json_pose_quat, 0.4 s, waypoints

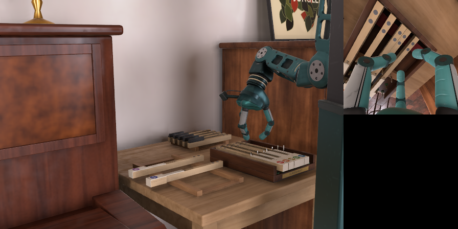R 347 141 89, 16 1 -99, 66 -75 10, 44, tips 0 -20 152, 31 18 152, -30 18 152. Base. Camera -845 481 371, 98 -7 -17, -8 -100 -2
{"arm": {"position": [0.347, 0.141, 0.089], "rotation": [0.023, 0.931, 0.355, 0.078], "gripper": 0.044, "thumb": [0.000, -0.020, 0.152], "index": [0.031, 0.018, 0.152], "middle": [-0.030, 0.018, 0.152]}, "base": [0.000, 0.000, 0.000]}

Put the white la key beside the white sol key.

{"arm": {"position": [0.329, 0.173, 0.099], "rotation": [0.056, 0.719, 0.655, 0.227], "gripper": 0.043}, "base": [0.001, 0.000, -0.001]}
